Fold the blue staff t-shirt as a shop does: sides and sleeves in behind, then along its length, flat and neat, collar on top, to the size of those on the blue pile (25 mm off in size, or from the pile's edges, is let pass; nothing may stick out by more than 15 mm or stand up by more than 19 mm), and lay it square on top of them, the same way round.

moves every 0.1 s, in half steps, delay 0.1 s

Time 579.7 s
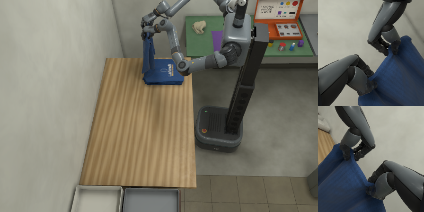C556 R455842665466594498416469457003t514533624i524551625m506553624r487547621e572782711 L457841638466594498588532464003t518469623i524449625m506449625r487451621e524830547

B518500501
B522500501
B516500500
hold
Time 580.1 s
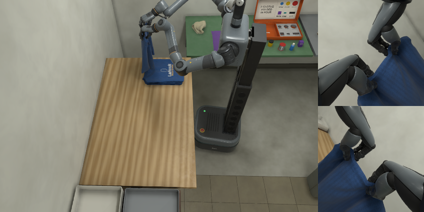C556 R450841666466594498416468457003t514533624i524551625m506553624r487547621e566782712 L451840638465594499588532464003t518469623i524449625m506449625r487451621e518830548

hold
hold
hold
hold
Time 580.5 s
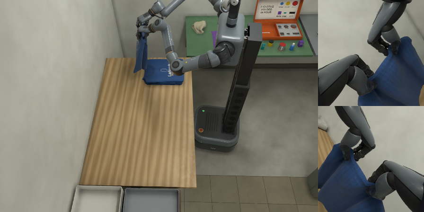C556 R447842667466594498415469457003t514533624i524551625m506553624r487547621e565782712 L448841639466594498588531464003t518469623i524449625m506449625r487451621e517830549

hold
hold
R493504503
hold
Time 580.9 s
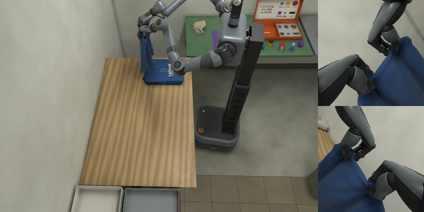C556 R447842666466594498415469457003t514533624i524551625m506553624r487547621e565782712 L448841639466594499588531464003t518469623i524449625m506449625r487451621e517830549

R509494496
hold
R500500500
hold
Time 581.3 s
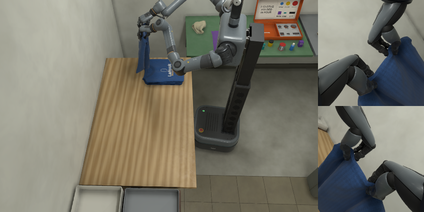C556 R448842666466594498416469457003t514533624i524551625m506553624r487547620e565782712 L449841638465594499588532464003t518469623i524449625m506449625r487451621e517830549

hold
hold
hold
hold
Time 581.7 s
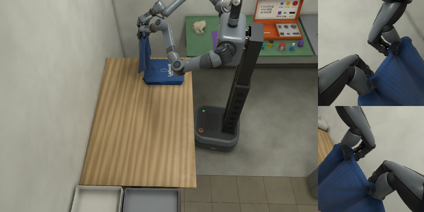C556 R447842666466594498415469457003t514533624i524551625m506553624r487547621e565782712 L449841639466594499588531464003t518469623i524449625m506449625r487451621e517830549

hold
hold
hold
L500500500
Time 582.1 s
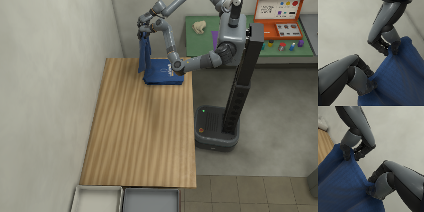C556 R448842666466594498416469457003t514533624i524551625m506553624r487547620e565782712 L449841639466594499588532464003t518469623i524449625m506449625r487451621e517830549

hold
hold
hold
hold
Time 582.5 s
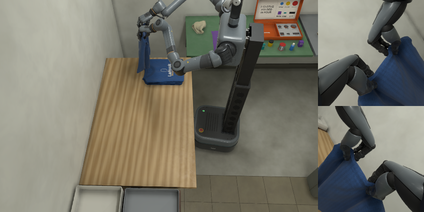C556 R448842666466594498415469457003t514533624i524551625m506553624r487547620e565782712 L449841639466594499588532464003t518469623i524449625m506449625r487451621e517830549

hold
hold
hold
hold
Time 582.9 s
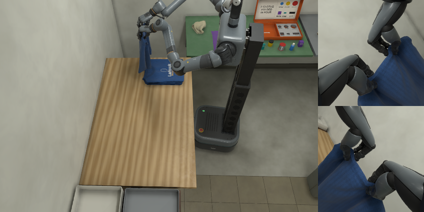C556 R448842666466594498415469457003t514533624i524551625m506553624r487547621e565782712 L449841639466594499588532464003t518469623i524449625m506449625r487451621e517830549

hold
hold
hold
hold
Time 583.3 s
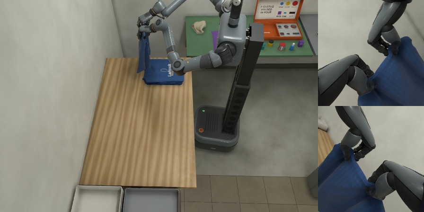C556 R448842666466594498415469457003t514533624i524551625m506553624r487547621e565782712 L449841639466594499588532464003t518469623i524449625m506449625r487451621e517830549

hold
hold
hold
hold
